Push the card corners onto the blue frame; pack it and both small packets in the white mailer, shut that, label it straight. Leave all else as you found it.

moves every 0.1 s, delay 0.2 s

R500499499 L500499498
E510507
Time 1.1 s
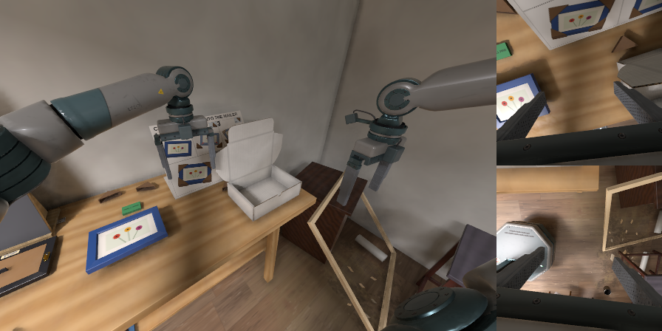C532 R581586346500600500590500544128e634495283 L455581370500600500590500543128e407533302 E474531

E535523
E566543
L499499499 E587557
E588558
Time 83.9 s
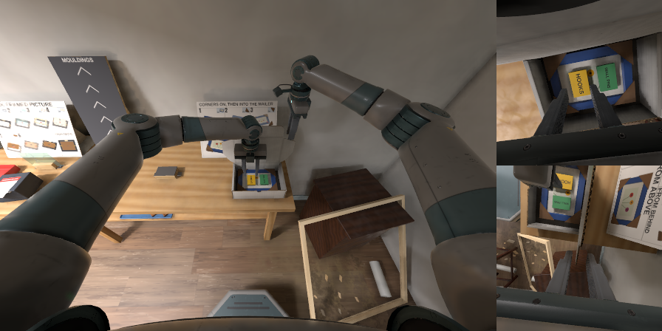C549 R547622399500600500498500600027e600563332 L504660378503600504600497494042e427572338 E500548

L451464462511529488500
L450463467511529489496
L451458480511529489500e421483455
L453454496511529488496
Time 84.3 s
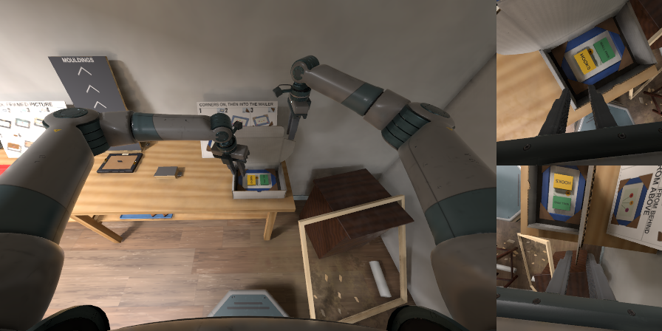C549 R547622399500600500498500600027e600563333 L490646366519597514591488461034e397565331 E500548

L461452518511529488500
L471454537511529488500
L482458552512529489500
L491464560512529488500
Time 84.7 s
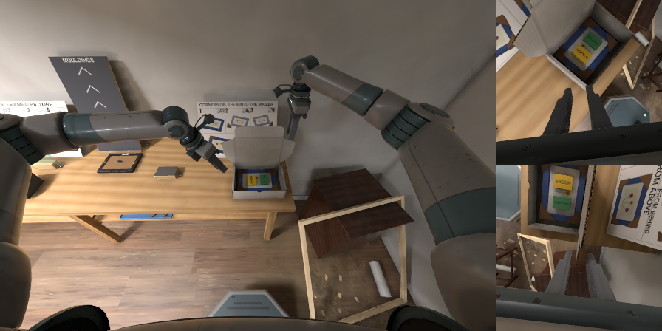C549 R547622399500600500498500600027e600564333 L474631364538591517571484431026e372560316 E500548

L498474564513529488500
L501486564513529488500
L502509550513528488500
L503529532513526489500e532538519
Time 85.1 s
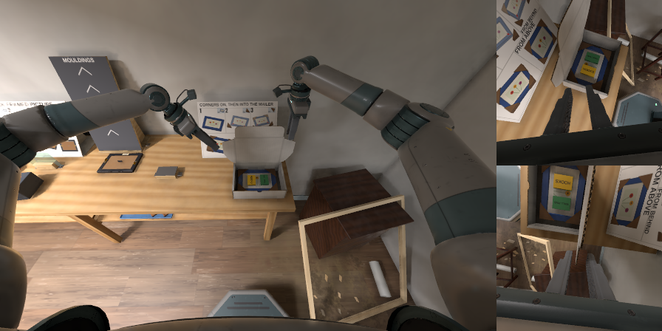C549 R547622400500600500498500600027e600564333 L469618383555582512540487410026e371561315 E500548

L502538514510521491500
L502532504508515494500
L501520499505508497500
hold
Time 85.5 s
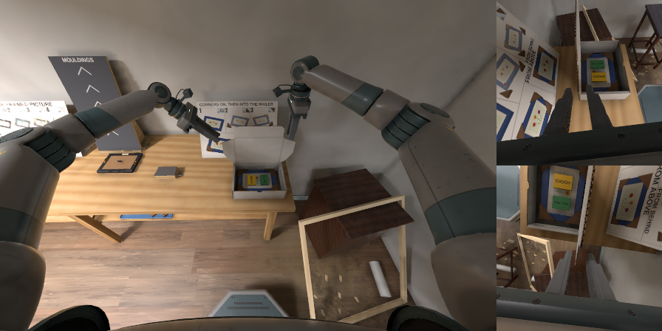C549 R547622399500600500498500600027e600563332 L470624397568573503509496400026e381572320 E500548

hold
hold
L500499499500500500500
hold
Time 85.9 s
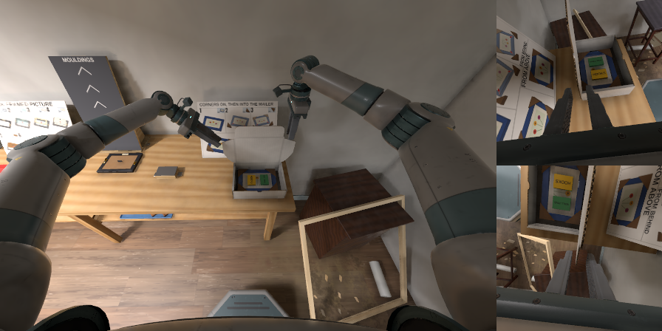C549 R547622399500600500498500600027e601563333 L470630398571571501501500400026e383577320 E500548

L501499499
hold
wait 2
L501499499
hold
